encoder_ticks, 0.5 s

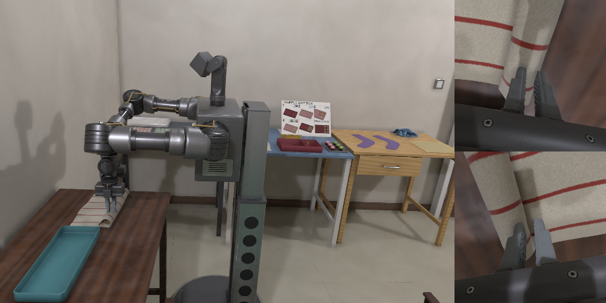R joints 95 11 -114 94 -66 3 85, 512 -100 840, -1 0 -100, 100 -4 -1, 12. L joints 94 9 -115 100 -66 0 87, 482 81 833, -1 0 -100, -100 3 0, 12. Torso joints 715. Base. Camera 120 1446 1584, -8 -94 -33, -100 6 6
3125,2176,746,3122,1295,2084,3014,12,3119,2153,745,3180,1300,2053,3043,12,715,0,0,2048

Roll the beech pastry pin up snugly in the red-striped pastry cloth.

3129,2177,749,3126,1291,2085,3017,12,3112,2117,728,2982,1309,2130,2898,12,715,0,0,2048
